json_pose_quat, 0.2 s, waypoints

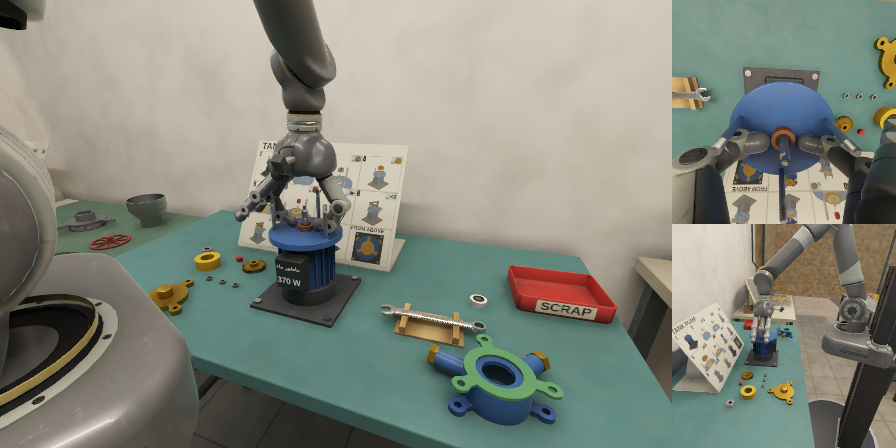R 467 158 146, -2 5 -100, -37 93 5, 34, tips 0 -30 157, 30 125 157, 0 28 160, -30 124 157. Camera 104 -285 371, 66 66 -36, 70 -71 -2
{"arm": {"position": [0.467, 0.158, 0.146], "rotation": [0.005, 0.190, -0.981, -0.025], "gripper": 0.034, "thumb": [0.000, -0.030, 0.157], "index": [0.030, 0.125, 0.157], "middle": [0.000, 0.028, 0.160], "ring": [-0.030, 0.124, 0.157]}}

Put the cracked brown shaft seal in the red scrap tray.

{"arm": {"gripper": 0.025, "thumb": [0.000, -0.025, 0.158], "middle": [0.000, 0.023, 0.160]}}
